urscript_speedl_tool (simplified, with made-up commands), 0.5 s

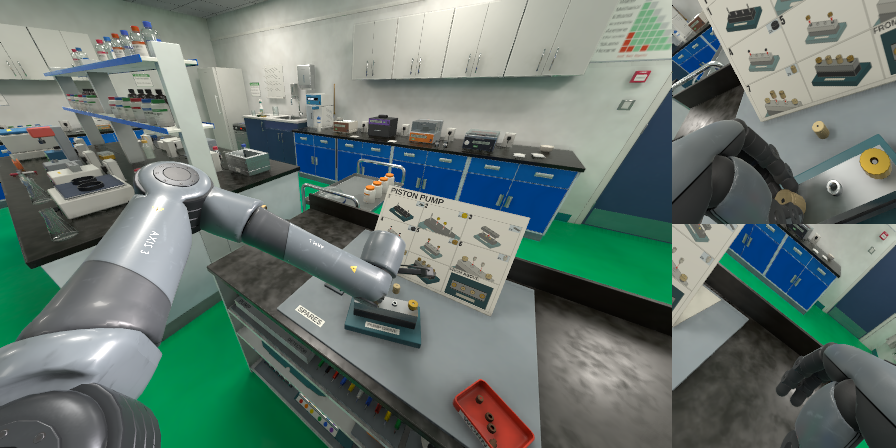R 555 362 146, -1 100 0, 59 0 80, 56, tips 17 11 124, 27 83 125, 6 83 124, -16 83 121. L 116 468 415, 0 100 -9, -11 -9 -99, 11, tips 17 -30 123, 24 -57 124, 6 -60 124, -13 -40 59. Base. Camera 584, 0 52 85, 100 0 0

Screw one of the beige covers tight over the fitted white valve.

right: speedl(in_tool([0.000, 0.000, 0.000, 0.00, 0.00, 0.00]), a=5)
right: rq_move(107)
right: set_thumb([0.000, 0.000, 0.000])
right: set_index([0.000, 0.000, 0.000])
right: set_middle([0.000, 0.000, 0.000])
right: set_ring([0.000, 0.000, 0.000])
left: speedl(in_tool([0.007, 0.004, -0.003, 0.01, -0.16, 1.79]), a=5)
left: rq_move(255)
left: set_thumb([0.000, 0.000, 0.000])
left: set_index([0.000, 0.000, 0.000])
left: set_middle([0.000, 0.000, 0.000])
left: set_ring([0.000, 0.000, 0.000])
set_base([0.000, 0.000, 0.000])
